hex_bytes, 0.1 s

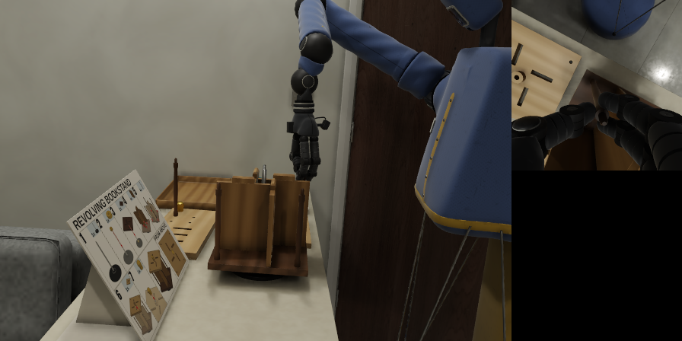R 149 331 1331, 4 100 -7, 35 -8 -93, 1, tips 0 -12 176, 15 11 177, -15 11 177. Base. Camera 581, 1 24 97, 100 -4 0

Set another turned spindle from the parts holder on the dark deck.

800800800800800800DF78007D480380082D803800825804800800800
